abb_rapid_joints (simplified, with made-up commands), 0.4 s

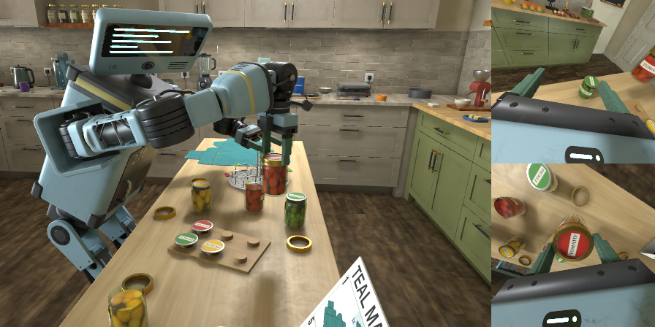R joints 133 30 -86 78 101 -104 8, 568 -181 273, 0 0 -100, 68 -73 0, 72. L joints 107 49 -89 137 8 -67 -97, 530 105 220, 90 -35 -27, -37 -93 0, 102. Torso joints 406. Base. Camera 637 -1065 553, -16 93 -32, 99 17 1
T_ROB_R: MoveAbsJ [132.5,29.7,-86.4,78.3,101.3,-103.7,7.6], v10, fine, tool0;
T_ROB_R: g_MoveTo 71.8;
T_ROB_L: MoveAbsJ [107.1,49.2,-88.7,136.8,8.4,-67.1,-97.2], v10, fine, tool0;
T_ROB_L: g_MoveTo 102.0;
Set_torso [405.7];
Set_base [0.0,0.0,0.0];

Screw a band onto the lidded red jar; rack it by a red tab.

T_ROB_R: MoveAbsJ [131.0,19.8,-83.3,76.8,100.3,-103.9,-28.5], v300, fine, tool0;
T_ROB_R: g_MoveTo 57.6;
T_ROB_L: MoveAbsJ [105.9,34.9,-91.7,132.8,5.5,-65.0,-97.8], v300, fine, tool0;
Set_torso [406.8];
Set_base [-0.2,0.1,0.0];
